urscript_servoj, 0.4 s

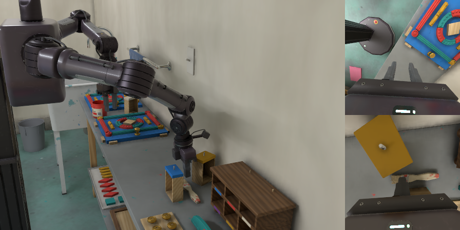R joints 82 42 -114 81 -55 -6 131, 537 -256 56, 12 0 -99, -1 -100 0, 0. L joints 106 52 -115 133 -74 -2 -73, 342 184 202, 0 -1 -100, 87 49 0, 34. Torso joints 798. Base. Camera 65 -1332 719, 33 88 -34, 93 -35 0
servoj([1.4392, 0.7270, -1.9850, 1.4212, -0.9653, -0.1094, 2.2820]) # right
rq_move(255) # right
servoj([1.8470, 0.9139, -2.0112, 2.3134, -1.2865, -0.0283, -1.2686]) # left
rq_move(176) # left
set_torso([0.798])
set_base([0.000, 0.000, 0.0000])

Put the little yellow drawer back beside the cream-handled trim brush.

servoj([1.4458, 0.7758, -1.9889, 1.4224, -0.9594, -0.0945, 2.2272]) # right
servoj([1.8470, 0.9130, -2.0109, 2.3146, -1.2867, -0.0286, -1.2667]) # left
set_base([0.000, 0.000, 0.0001])
